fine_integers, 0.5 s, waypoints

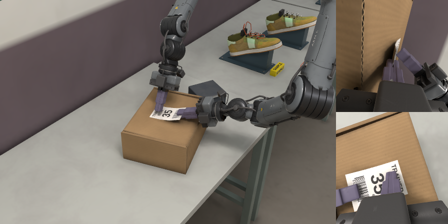R 494 53 140, 22 44 -87, 90 -44 1, 0. L 415 79 135, 90 -30 -31, 29 -10 95, 0. Base. Camera 437 1156 930, 2 -81 -59, -100 -2 0
49404,5320,13963,-23755,-14881,-6326,0,41464,7943,13467,16031,11558,8372,32,0,0,0

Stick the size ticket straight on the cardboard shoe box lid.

49446,5328,13202,-23865,-14749,-6457,7,41468,7993,13360,16045,11564,8381,0,4,-2,-4
